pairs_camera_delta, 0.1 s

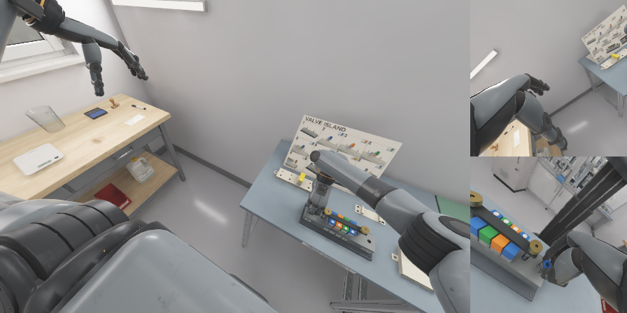R 336 222 671, 0 67 74, -50 64 -58, 11, tips 17 32 123, 25 61 125, 6 57 124, -14 43 56. L -295 -195 409, 0 68 73, -51 63 -58, 96, tips 17 13 122, 29 -106 123, 6 -107 125, -18 -107 121. Base. Camera 720, 0 -68 -73

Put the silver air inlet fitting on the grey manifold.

R: position x=+0 y=+1 z=+0 rotation rx=+0.0 ry=+18.1 rz=+20.4 grip=-10 thumb thumb_x=+3 thumb_y=+19 thumb_z=-7 index index_x=-1 index_y=-13 index_z=-5 middle middle_x=+0 middle_y=-8 middle_z=-3 ring ring_x=+0 ring_y=+0 ring_z=+0 | L: position x=+0 y=+0 z=-1 | base forward=+0 left=+0 turn_left=+0.0
